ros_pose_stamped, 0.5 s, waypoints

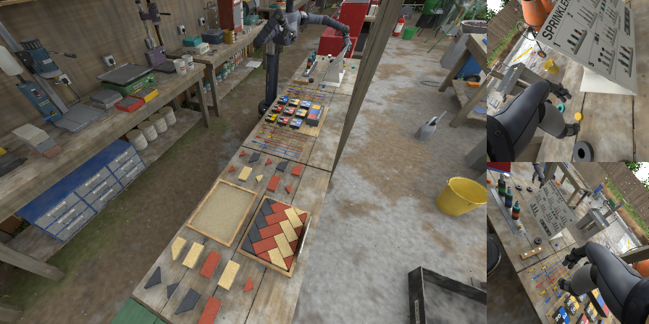R 372 -480 423, 0 1 -100, 71 71 0, 27, tips 15 26 124, 23 68 126, 7 68 125, -10 40 66, -21 39 59. L 571 345 142, -1 -1 -100, -82 58 0, 55, tips 15 -12 124, 24 -82 125, 6 -82 125, -10 -40 66, -21 -39 60. Base. Camera 1362 -2132 959, -49 49 -72, 75 66 -5
right_pose: {position: {x: 0.3715, y: -0.4803, z: 0.4234}, orientation: {x: -0.383, y: -0.924, z: -0.003, w: 0.003}}
right_gripper: {position: 0.0271}
right_thumb: {thumb_x: 0.0154, thumb_y: 0.0258, thumb_z: 0.1244}
right_index: {index_x: 0.0234, index_y: 0.0677, index_z: 0.1255}
right_middle: {middle_x: 0.0067, middle_y: 0.0681, middle_z: 0.1252}
right_ring: {ring_x: -0.0101, ring_y: 0.0399, ring_z: 0.0656}
right_little: {little_x: -0.0214, little_y: 0.0390, little_z: 0.0594}
left_pose: {position: {x: 0.5715, y: 0.3449, z: 0.1417}, orientation: {x: 0.459, y: -0.889, z: 0.002, w: 0.004}}
left_gripper: {position: 0.0551}
left_thumb: {thumb_x: 0.0150, thumb_y: -0.0116, thumb_z: 0.1245}
left_index: {index_x: 0.0239, index_y: -0.0815, index_z: 0.1254}
left_middle: {middle_x: 0.0062, middle_y: -0.0820, middle_z: 0.1254}
left_ring: {ring_x: -0.0097, ring_y: -0.0401, ring_z: 0.0662}
left_little: {little_x: -0.0210, little_y: -0.0390, little_z: 0.0595}
base: {forward: 0.0000, left: 0.0000, turn_left: 0.000}

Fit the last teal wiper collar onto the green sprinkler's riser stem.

right_pose: {position: {x: 0.3714, y: -0.4803, z: 0.4235}, orientation: {x: -0.383, y: -0.924, z: -0.003, w: 0.003}}
right_gripper: {position: 0.0275}
right_thumb: {thumb_x: 0.0153, thumb_y: 0.0259, thumb_z: 0.1244}
right_ring: {ring_x: -0.0101, ring_y: 0.0399, ring_z: 0.0652}
right_little: {little_x: -0.0211, little_y: 0.0390, little_z: 0.0594}
left_pose: {position: {x: 0.7076, y: 0.3758, z: 0.0473}, orientation: {x: 0.642, y: -0.766, z: 0.001, w: -0.001}}
left_gripper: {position: 0.0550}
left_thumb: {thumb_x: 0.0151, thumb_y: -0.0114, thumb_z: 0.1245}
left_index: {index_x: 0.0239, index_y: -0.0817, index_z: 0.1255}
left_middle: {middle_x: 0.0061, middle_y: -0.0815, middle_z: 0.1254}
left_ring: {ring_x: -0.0098, ring_y: -0.0401, ring_z: 0.0657}
left_little: {little_x: -0.0216, little_y: -0.0391, little_z: 0.0591}
